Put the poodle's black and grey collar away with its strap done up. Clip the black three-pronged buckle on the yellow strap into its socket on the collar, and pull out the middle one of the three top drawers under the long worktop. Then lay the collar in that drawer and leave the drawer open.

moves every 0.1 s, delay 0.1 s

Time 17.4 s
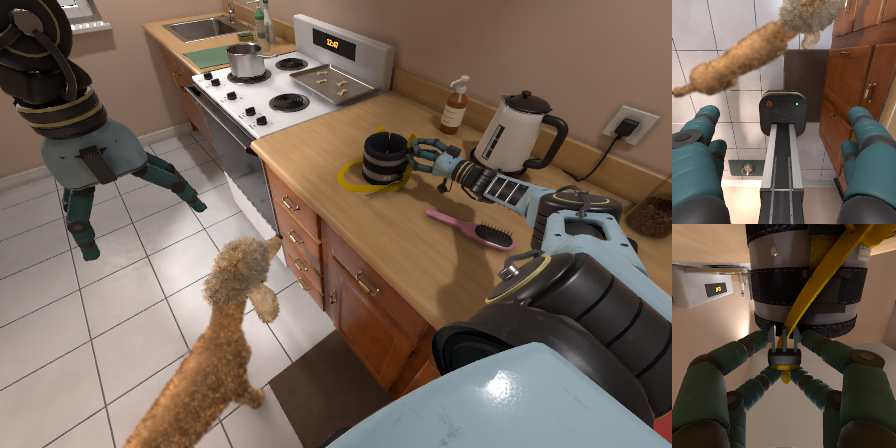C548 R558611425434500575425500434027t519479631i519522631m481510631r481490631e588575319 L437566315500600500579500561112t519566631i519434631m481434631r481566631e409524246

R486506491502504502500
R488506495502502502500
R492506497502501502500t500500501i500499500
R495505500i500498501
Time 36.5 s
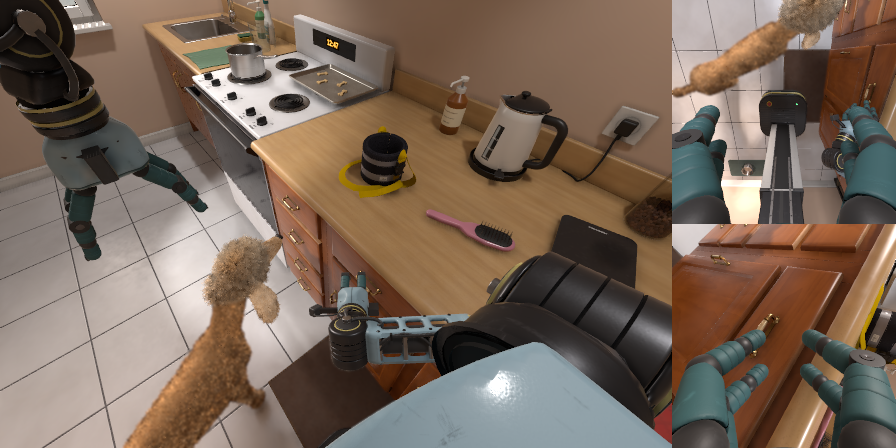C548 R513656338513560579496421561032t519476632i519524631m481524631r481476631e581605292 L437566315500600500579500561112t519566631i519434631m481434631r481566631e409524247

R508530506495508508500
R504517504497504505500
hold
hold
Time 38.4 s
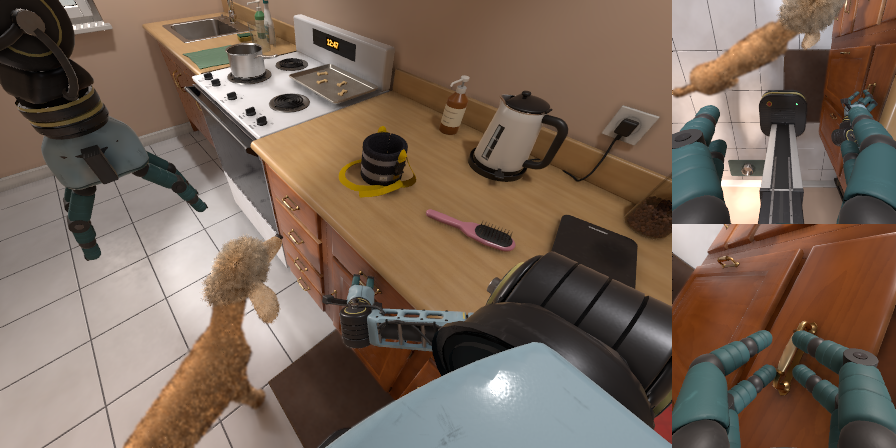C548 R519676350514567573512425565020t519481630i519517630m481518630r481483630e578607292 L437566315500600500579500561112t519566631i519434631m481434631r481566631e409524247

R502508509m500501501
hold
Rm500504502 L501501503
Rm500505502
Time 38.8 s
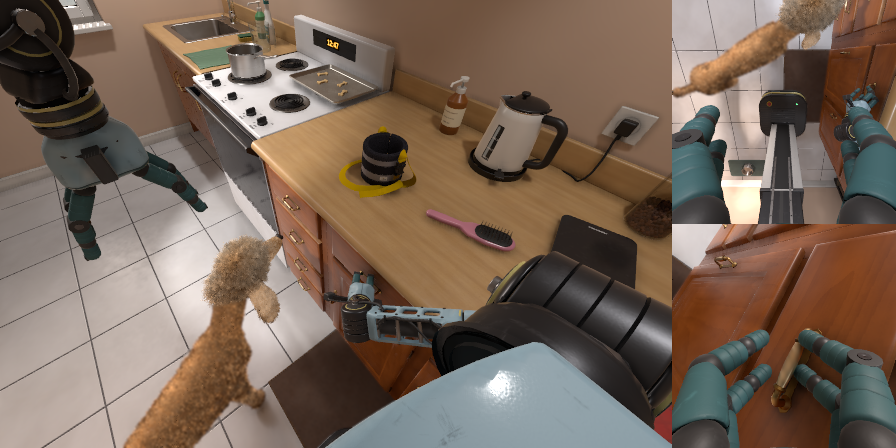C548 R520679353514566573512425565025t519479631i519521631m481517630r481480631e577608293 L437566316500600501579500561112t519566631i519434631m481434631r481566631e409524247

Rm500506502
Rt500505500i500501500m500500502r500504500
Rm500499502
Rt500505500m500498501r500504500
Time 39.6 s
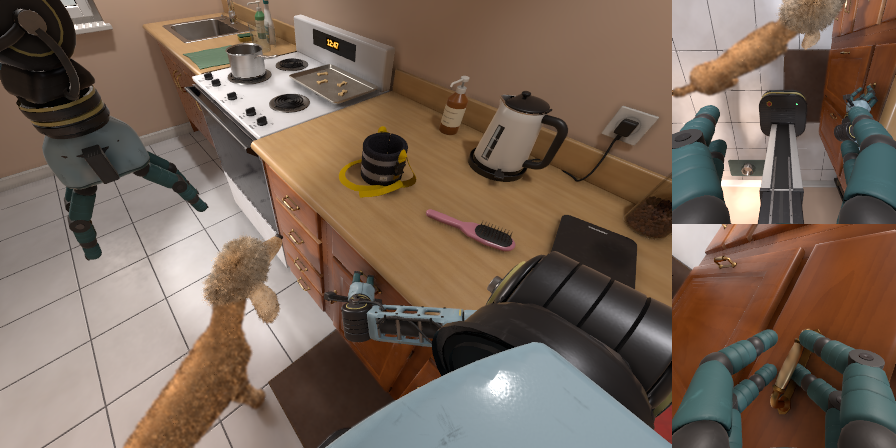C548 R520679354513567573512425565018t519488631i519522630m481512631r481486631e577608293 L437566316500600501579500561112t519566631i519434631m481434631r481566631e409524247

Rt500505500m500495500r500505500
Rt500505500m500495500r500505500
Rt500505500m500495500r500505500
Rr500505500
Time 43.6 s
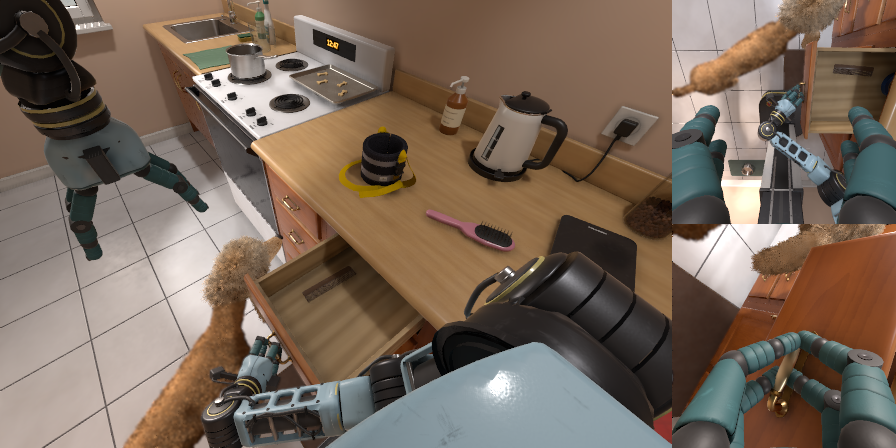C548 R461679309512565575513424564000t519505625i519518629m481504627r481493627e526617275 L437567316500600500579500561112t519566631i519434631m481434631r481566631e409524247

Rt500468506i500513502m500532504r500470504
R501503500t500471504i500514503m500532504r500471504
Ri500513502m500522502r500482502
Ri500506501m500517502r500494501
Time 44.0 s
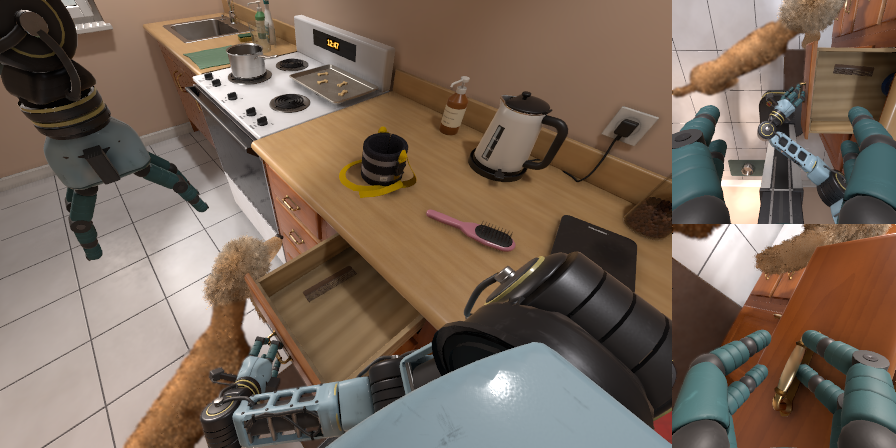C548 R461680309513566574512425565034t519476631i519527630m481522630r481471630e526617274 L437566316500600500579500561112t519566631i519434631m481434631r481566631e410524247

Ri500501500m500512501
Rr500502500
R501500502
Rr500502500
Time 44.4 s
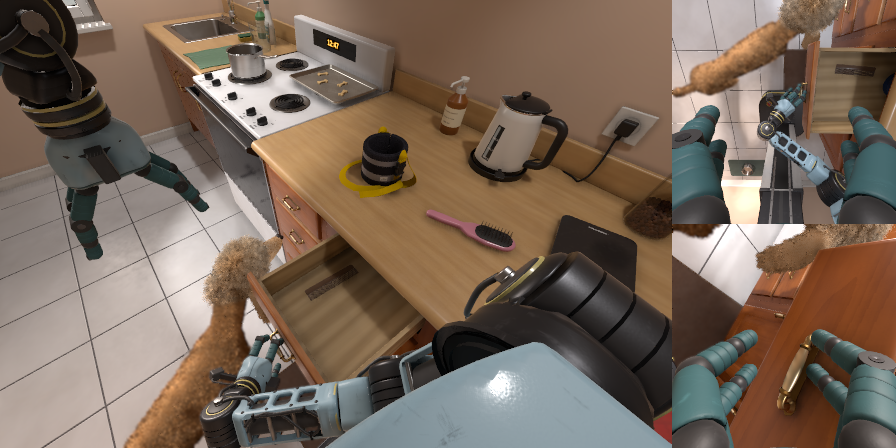C548 R461680309514567573512426566047t519469631i519532631m481531631r481466631e526617274 L437566316500600500579500561112t519566631i519434631m481434631r481566631e410524248

Rm500508501r500502500
hold
R500500501
Rm500507501r500501500
Re495499503
Ri500499500m500505501r500502500
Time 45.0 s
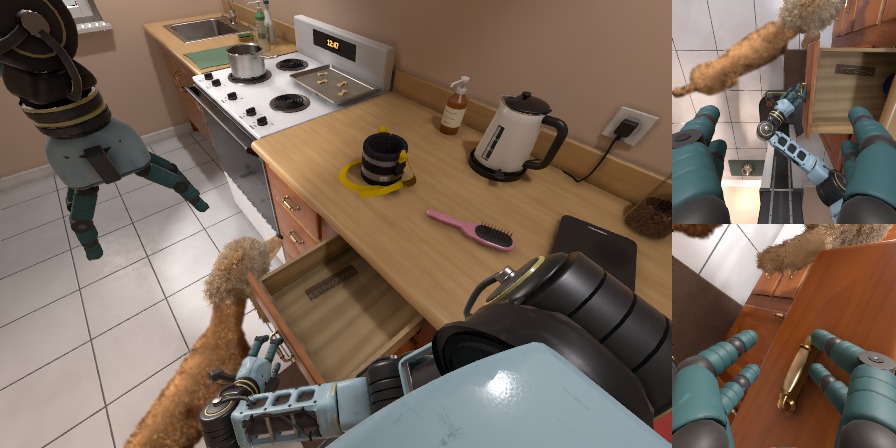C548 R461680308514567573512426566047t519469631i519532631m481533631r481468631e526617274 L437567316500600500579500561112t519566631i519434631m481434631r481566631e410524247

R500497498
R499492492m500503500r500501500
R497482484500499499500e497500497
R495472479501498498500m500498499e497499499
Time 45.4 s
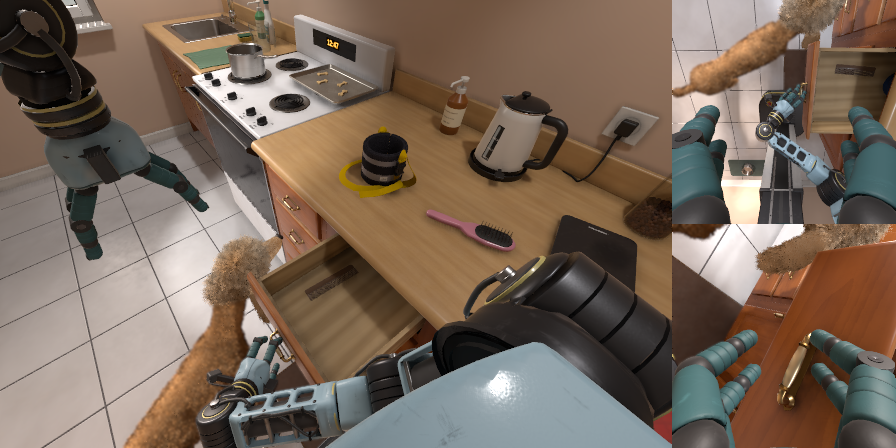C548 R460677306514567573512426566046t519469631i519531631m481536632r481469631e526617274 L437566316500600500579500561112t519566631i519434631m481434631r481566631e410524247

R496459482502493494500m500496499e498500505
R497449489503489490500m500496500
R499442495505485487500m500497500e504501502
R500440499506484485500e505502493
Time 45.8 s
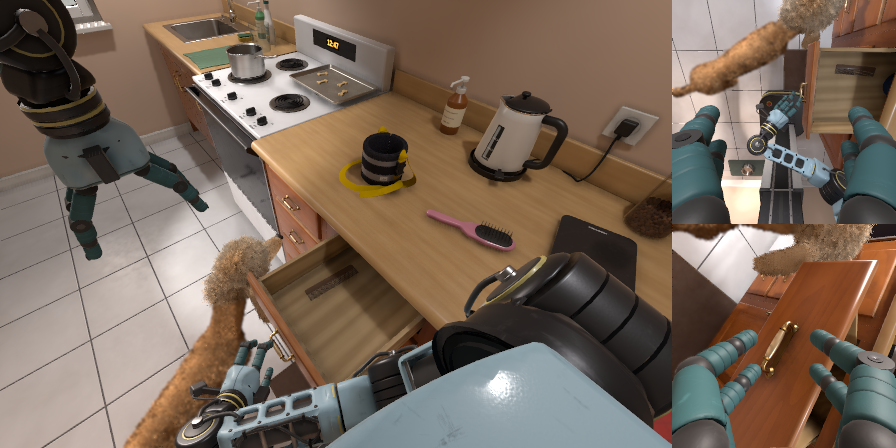C548 R459663301511564576501424565046t519469631i519531631m481533631r481469631e527617276 L437566316500600500579500561112t519566631i519434631m481434631r481566631e410524247

R502442502506484485500e507503485
R506445506506484484500e510503483
R512451513506484485500e516503487
R518457521507484485500e522504491
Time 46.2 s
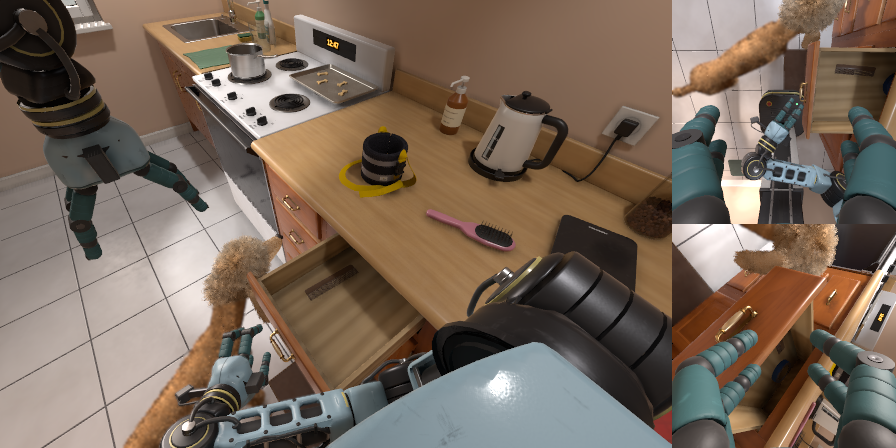C548 R459643301506558581475422557046t519469631i519531631m481532631r481469631e531618274 L437566316500600500579500561112t519566631i519434631m481434631r481566631e410524247

R526466530507483485500e532504493
R533474538507483485500e540503494
R539482545507484485500e547501504
R543488549507485486500
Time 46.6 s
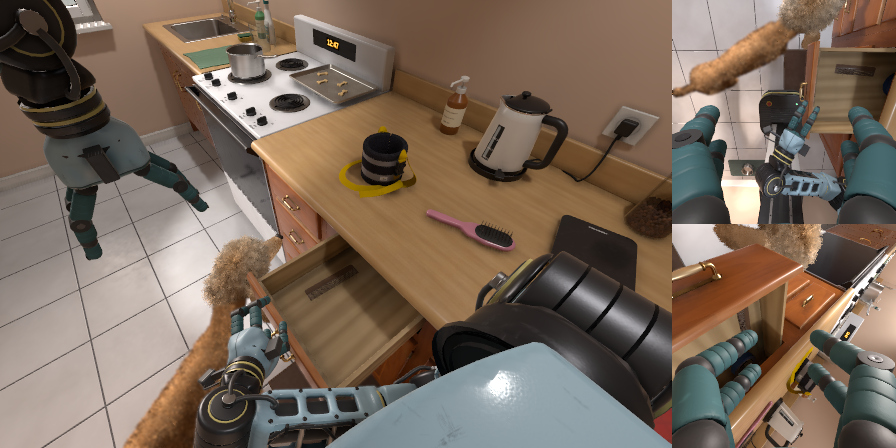C548 R468631311498552585451425545046t519469631i519531631m481532631r481469631e542619271 L437566316500600500579500561112t519566631i519434631m481434631r481566631e410524247

R544492551507485486500
R545494551506486486500
R545494551506486487500
R544494550505486487500e558471538
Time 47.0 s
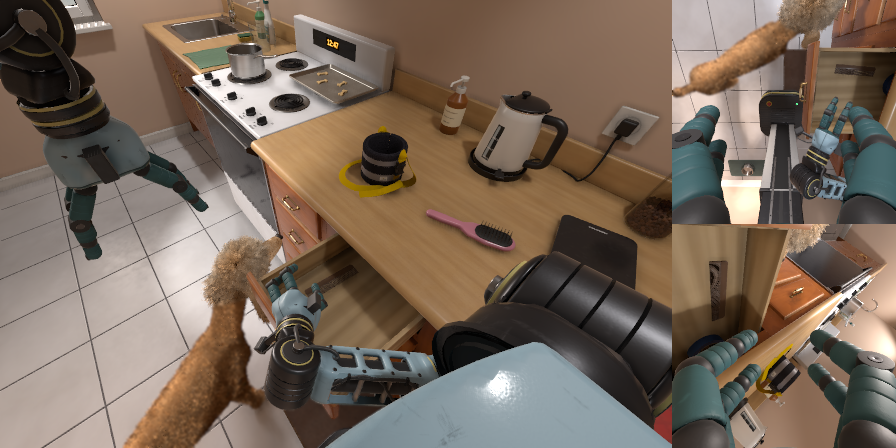C548 R483628328491547588432432529046t519469631i519531631m481532631r481469631e561617279 L437566316500600501579500561112t519566631i519434631m481434631r481566631e409524247

R544494550505485487500
R544494550505486487500
R544493550505486487500
R544493550505486487500
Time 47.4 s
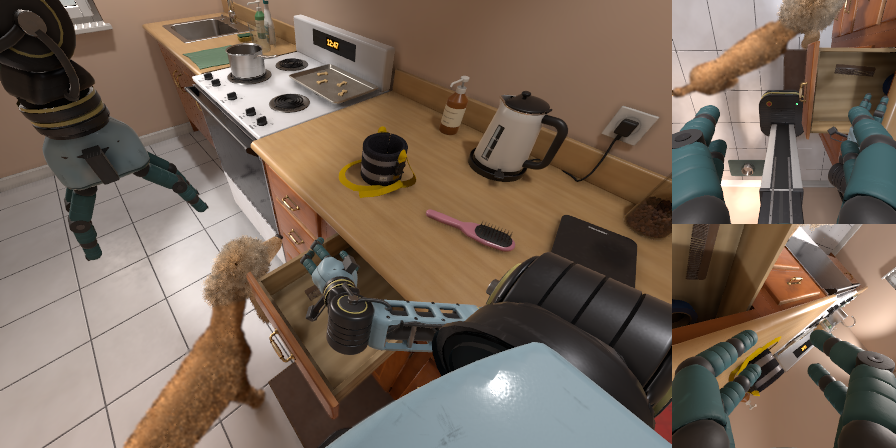C548 R498626345482543588419442512046t519469631i519531631m481532631r481469631e582604292 L437566316500600501579500561112t519566631i519434631m481434631r481566631e409524247

R545493550505486487500e541415544
R545494550505486487500e526392554
R541494547505486488500e498373564
R535494544504487488500e472376559
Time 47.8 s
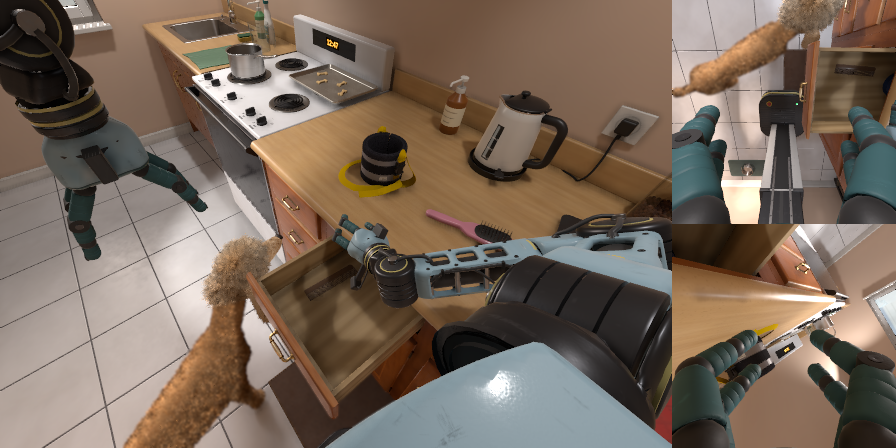C548 R514623364471541586411456491046t519469631i519531631m481532631r481469631e597564313 L437566315500600501579500561112t519566631i519434631m481434631r481566631e408524247

R536493544504488488500e462396539
R538493546504487488500e467420518
R544492549505487487500e477444504
R547493551505487487500e486461498
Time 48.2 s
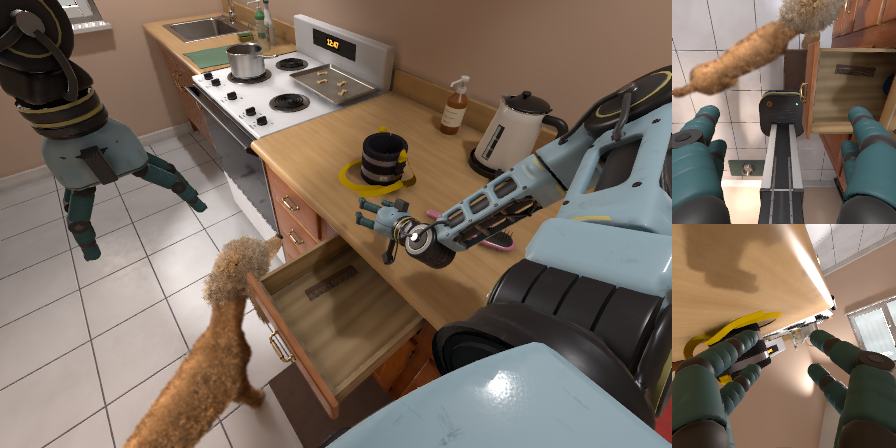C548 R525621376464541584408468476046t519469631i519531631m481532631r481469631e589538323 L437566315500600500579500561112t519566631i519434631m481434631r481566631e409524247

R547493552505486487500e493477496
R545494551505486487500e498487496
R544493550505486486500e501495497
R543494549505487486500e502502499
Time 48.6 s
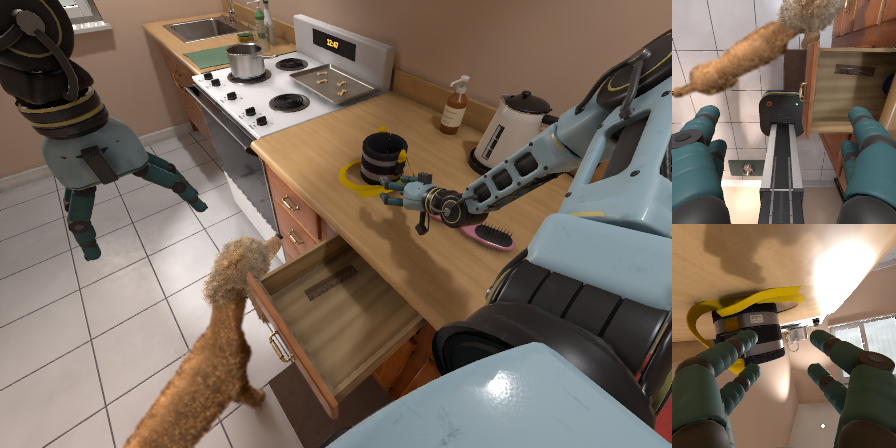C548 R543617396455542579411486457046t519469631i519531631m481532631r481469631e585527322 L437566315500600500579500561112t519566631i519434631m481434631r481566631e409524247

R540495544504488488500e502506501
R532497535503491491500
R521498523502494494500
R510500512
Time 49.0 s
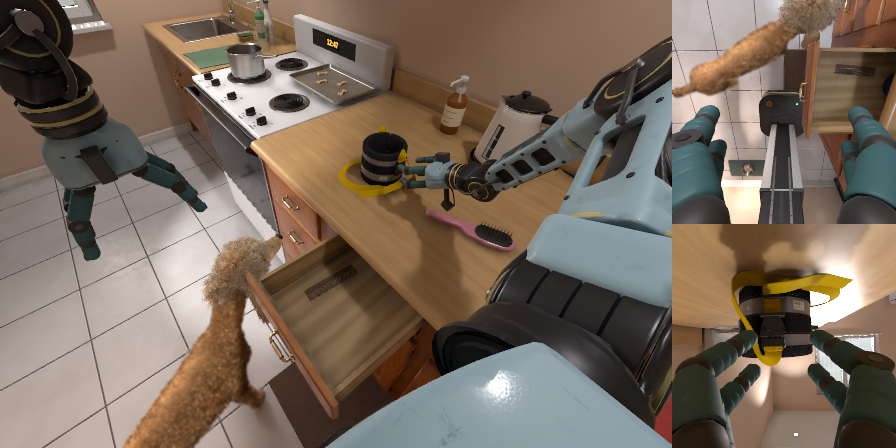C548 R553616407451545575416498446046t519469631i519531631m481532631r481469631e586530322 L437566315500600501579500561112t519566631i519434631m481434631r481566631e409524247

hold
hold
hold
hold
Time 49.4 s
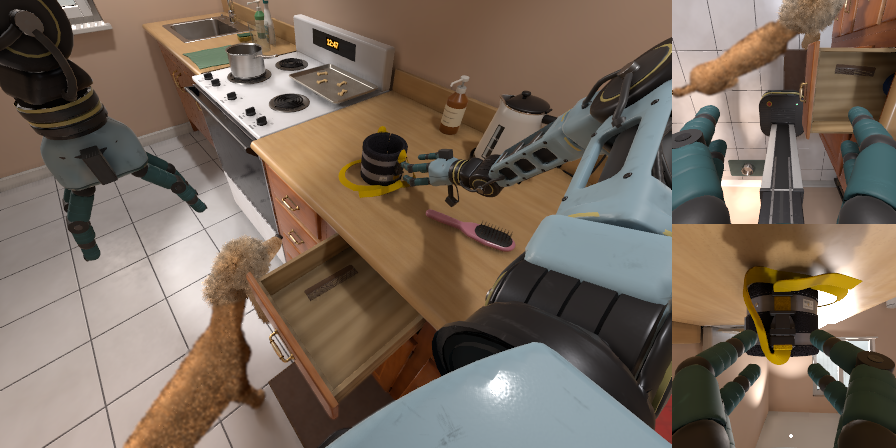C548 R555615409451545574417500445046t519469631i519531631m481532631r481469631e586531323 L437566315500600500579500561112t519566631i519434631m481434631r481566631e409524247

hold
hold
R500502502
hold
hold
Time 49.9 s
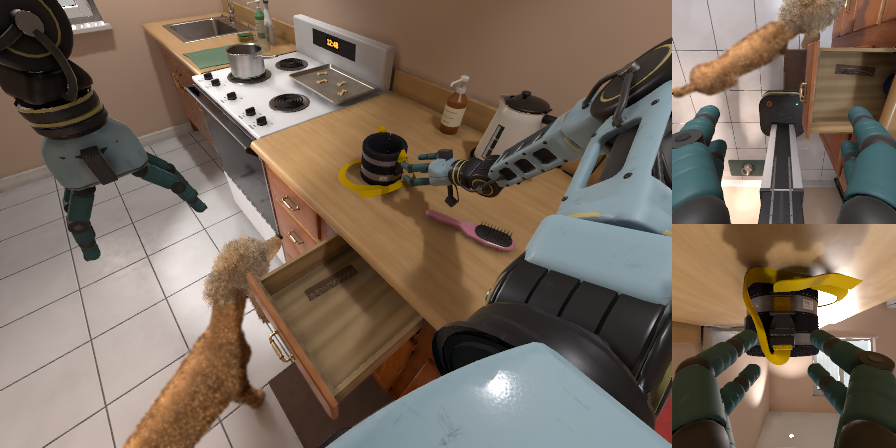C548 R555615409451545575416500445046t519469631i519531631m481532631r481469631e586531323 L437566315500600500579500561112t519566631i519434631m481434631r481566631e409524247

hold
R498506507500501500500
R494512512500502500500
R489518518499503500500
R488520520499504500500
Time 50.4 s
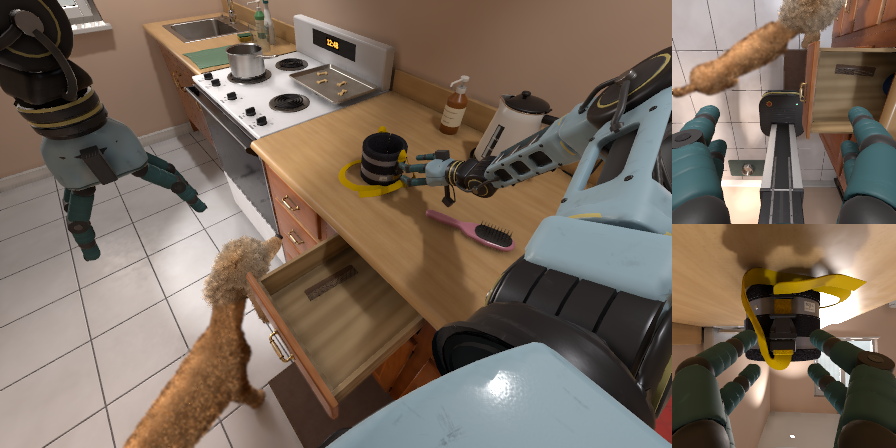C548 R553618412452545575416500446046t519469631i519531631m481532631r481469631e587536323 L437566315500600501579500561112t519566631i519434631m481434631r481566631e409524247

R489517519
R493512516500502500500
hold
hold
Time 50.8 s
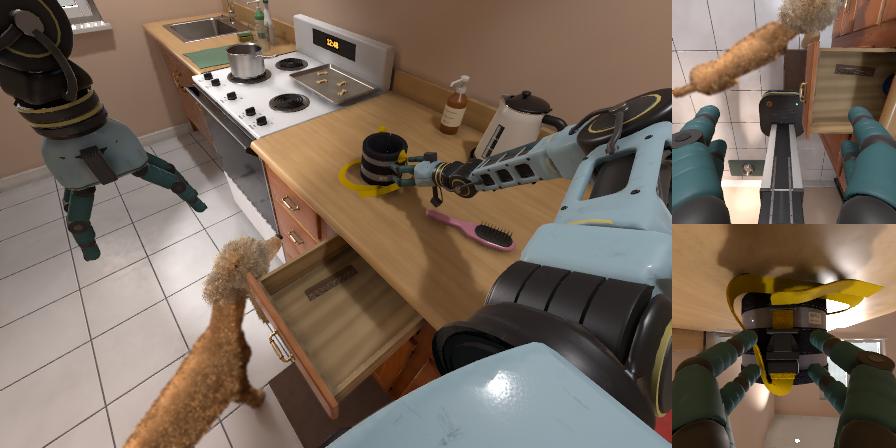C548 R550623417454546576414500449046t519469631i519531631m481532631r481469631e589544323 L437566315500600501579500561112t519566631i519434631m481434631r481566631e409524246

hold
hold
Rt500505500i500495500m500495500r500505500
hold
Rt500505500i500495500m500495500r500505500
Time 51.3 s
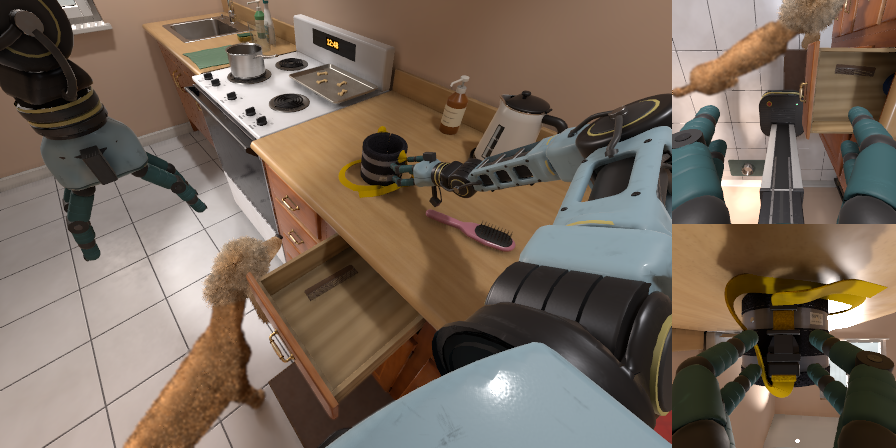C548 R550623417454545577414500449040t519472631i519528631m481529631r481471631e590545323 L437566315500600500579500561112t519566631i519434631m481434631r481566631e409524247

Rt500505500i500494500m500495500r500505500
Rt500505500i500494500m500495500r500505500
Rt500505500i500494500m500494500r500506500
Rt500505500i500494500m500495500r500505500
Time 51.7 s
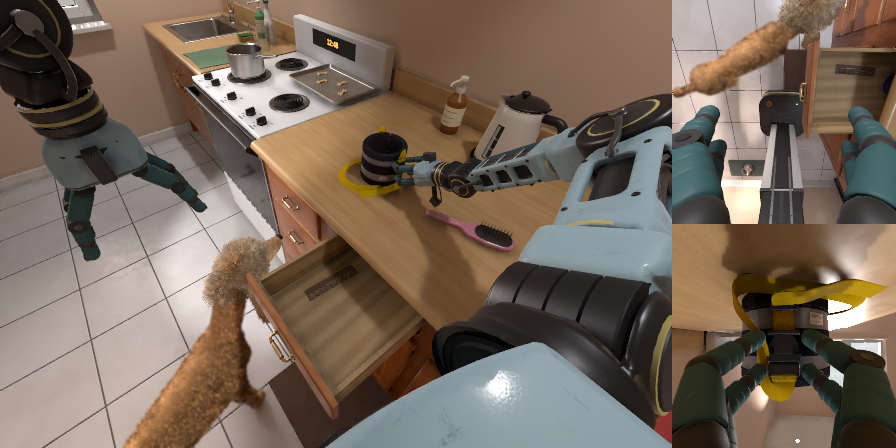C548 R550623417454545577414500449030t519477631i519523631m481524631r481476631e590545323 L437566315500600500579500561112t519566631i519434631m481434631r481566631e409524247

Rt500505500i500494500m500495500r500501500
Rt500505500i500494500m500499500
Rt500505500i500494500
Rt500505500i500494500m500500499
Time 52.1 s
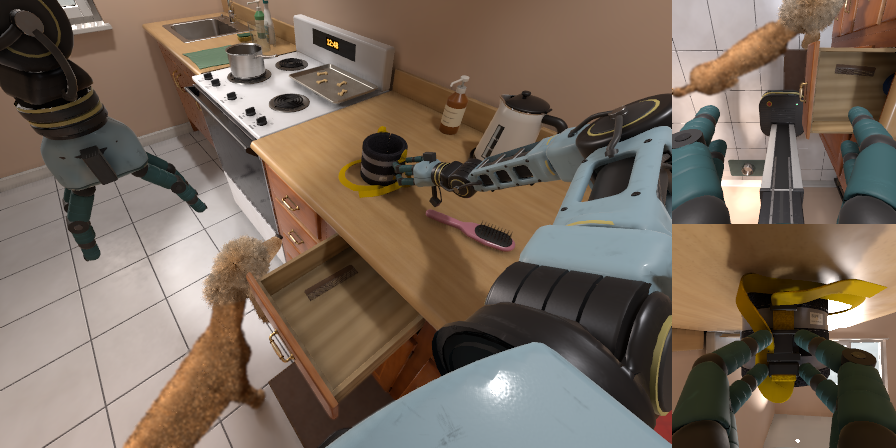C548 R550623417454545577414500449016t519483631i519516631m481523632r481476632e590545323 L437566315500600500579500561112t519566631i519434631m481434631r481566631e409524247

Rt500505500i500494500
Ri500498500m500498500r500502500
Rt500510496i500485493m500481494r500519494
Rt500519489i500471482m500466484r500534484
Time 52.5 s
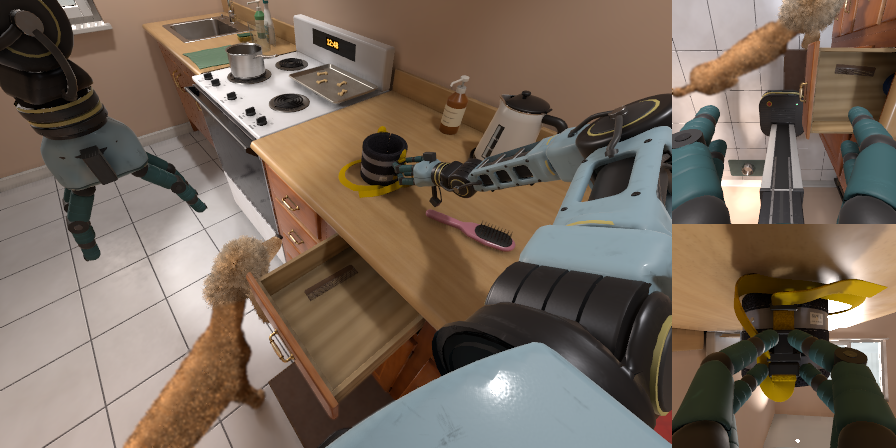C548 R550623417454545577414500449003t519490630i519509631m481522631r481477632e590545323 L437566315500600500579500561112t519566631i519434631m481434631r481566631e409524247

Rt500525485i500463473m500457474r500543474
Rt500521487i500469476
Rt499520488i500470477
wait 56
R501498503e499494501 L500497502e498496498
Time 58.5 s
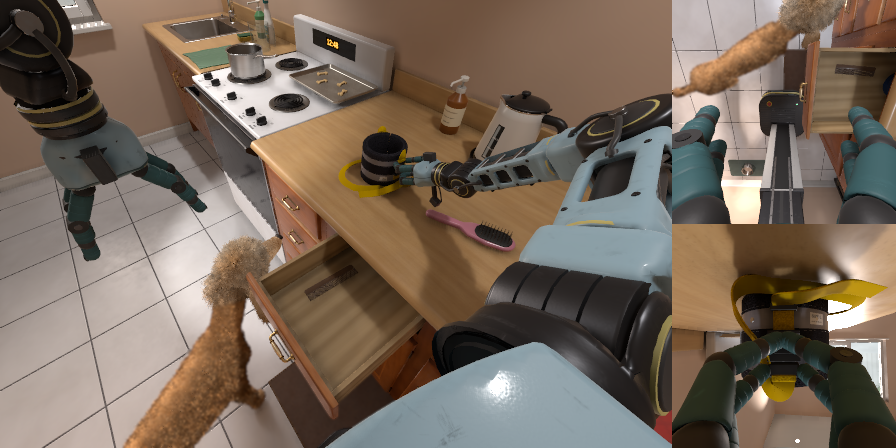C548 R550623417454545577414500449000t518494628i519503628m481520631r481479631e590545323 L437566315500600500579500561112t519566631i519434631m481434631r481566631e409524247

R501491503e499487501 L500490502e498489498
R500481503e499478501 L500480502e498480498
R500473502e500471500 L501473501e499474498
R500470501e500468500 L501470501e499472498
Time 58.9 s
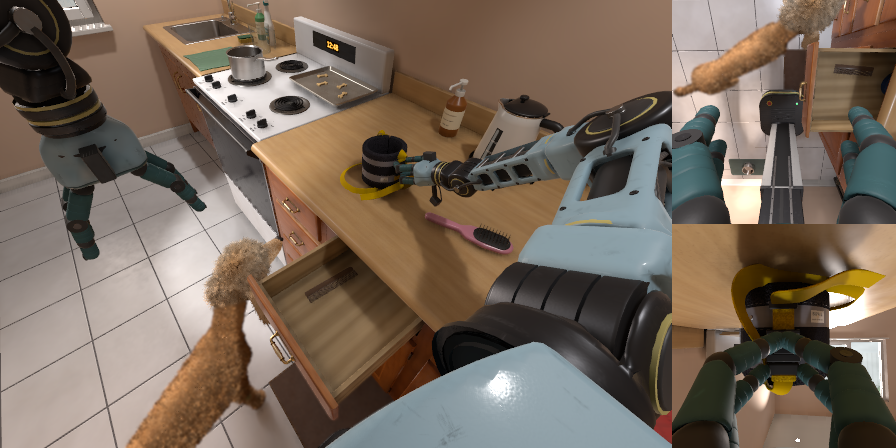C548 R550622417454546576414500449000t518494628i519503628m481520631r481479631e589546323 L437566315500600500579500561112t519566631i519434631m481434631r481566631e409525246

R501472501e500469500 L501471501e499473498
R501473502e500470500 L500473501e498474498
R501475502e500473500 L500475502e498475498
R501475502e501474499 L500476502e498475498
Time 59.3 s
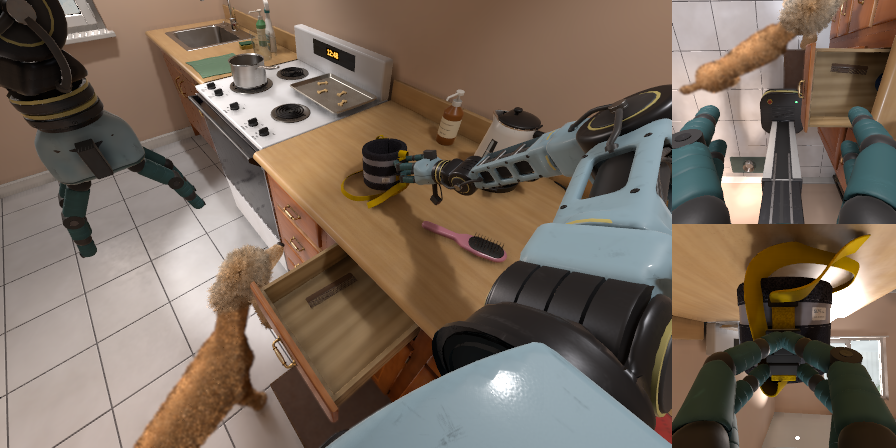C548 R550621417455546576414500449000t518494628i519503628m481520631r481479631e589544323 L437565315500600500579500561112t519566631i519434631m481434631r481566631e409524246

R501476502e501475499 L501476501e498475499
R501481502e501479500 L501480501e497476498
R501488502e502487500 L501487501e496482498
Re503495498
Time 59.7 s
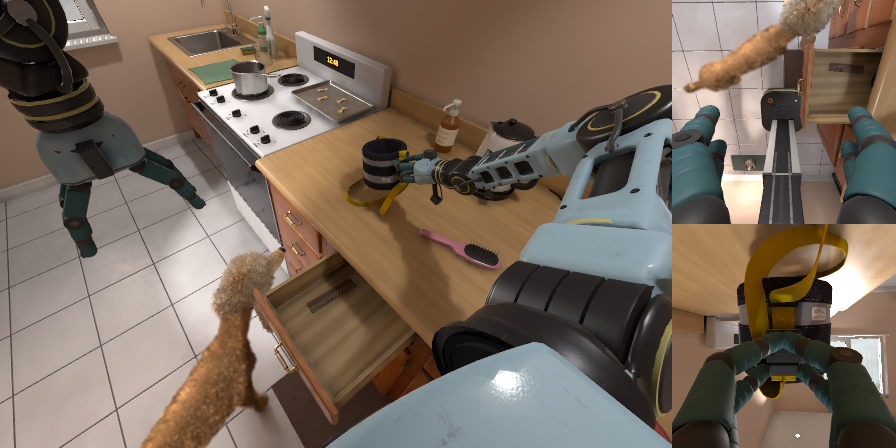C548 R550622417454546576414500449000t518494628i519503628m481520631r481479631e589544323 L437565315500600500579500561112t519566631i519434631m481434631r481566631e409524246

R501500502501500500500
hold
hold
hold
